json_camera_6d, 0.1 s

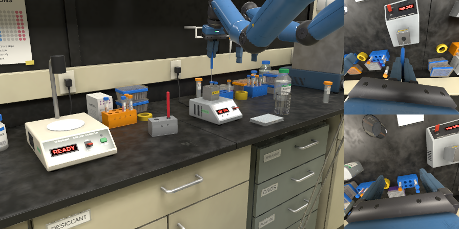R 356 -262 1450, 2 96 28, -82 18 -55, 94. L 170 -263 1319, -6 85 52, -96 10 -26, 10. Camera 410, -2 -96 -28
{"right": {"position": [0.356, -0.262, 1.450], "rotation": [0.575, 0.223, -0.787, -0.818, 0.176, -0.548], "gripper": 0.094}, "left": {"position": [0.170, -0.263, 1.319], "rotation": [0.275, 0.517, -0.811, -0.960, 0.098, -0.263], "gripper": 0.010}}

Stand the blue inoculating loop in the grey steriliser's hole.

{"right": {"position": [0.356, -0.262, 1.450], "rotation": [0.575, 0.223, -0.787, -0.818, 0.175, -0.548], "gripper": 0.094}, "left": {"position": [0.170, -0.261, 1.320], "rotation": [0.274, 0.517, -0.811, -0.960, 0.098, -0.262], "gripper": 0.000}}
